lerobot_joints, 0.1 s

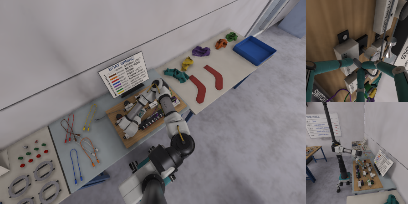R joints 84 26 -121 117 -140 105 -34, 464 -210 48, 54 -54 -64, 46 -45 76, 18, tips 0 -15 199, 7 14 202, -8 14 202. Torso joints 450. Base. Camera 28 -41 1104, 38 -27 -88, -59 -81 0
{"j1.pos": 84.4, "j2.pos": 25.7, "j3.pos": -120.9, "j4.pos": 117.0, "j5.pos": -140.1, "j6.pos": 105.2, "j7.pos": -33.9, "grip.pos": 11, "thumb_x.pos": 0.0, "thumb_y.pos": -15.4, "thumb_z.pos": 199.0, "index_x.pos": 6.9, "index_y.pos": 13.9, "index_z.pos": 201.7, "middle_x.pos": -7.8, "middle_y.pos": 13.9, "middle_z.pos": 201.8, "t1.pos": 449.6, "forward.pos": 0.0, "left.pos": 0.0, "turn_left.pos": 0.0}

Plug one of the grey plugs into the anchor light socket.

{"j1.pos": 85.1, "j2.pos": 26.9, "j3.pos": -121.0, "j4.pos": 117.1, "j5.pos": -139.7, "j6.pos": 103.4, "j7.pos": -35.1, "grip.pos": 2, "thumb_x.pos": 0.0, "thumb_y.pos": -14.4, "thumb_z.pos": 199.0, "index_x.pos": 10.9, "index_y.pos": 9.9, "index_z.pos": 198.7, "middle_x.pos": -10.8, "middle_y.pos": 8.9, "middle_z.pos": 198.8, "t1.pos": 449.1, "forward.pos": 0.0, "left.pos": -0.1, "turn_left.pos": 0.0}
